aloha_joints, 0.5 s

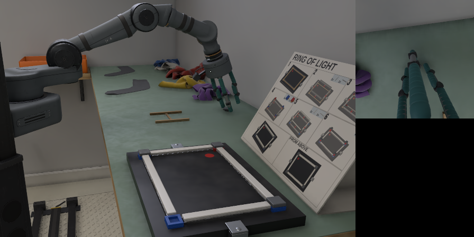R joints 13 29 58 54 -12 54 -49, 666 -433 26, 30 -23 -93, -18 -97 18, 55. Torso joints 716. Base. Camera -582 -910 381, 83 47 -30, 50 -87 0
[0.221, 0.513, 1.018, 0.937, -0.210, 0.934, -0.849, 0.43, 0.716, 0.000, 0.000, 0.000]

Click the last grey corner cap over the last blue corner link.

[0.222, 0.510, 1.022, 0.933, -0.212, 0.934, -0.847, 0.31, 0.716, 0.000, 0.000, 0.000]
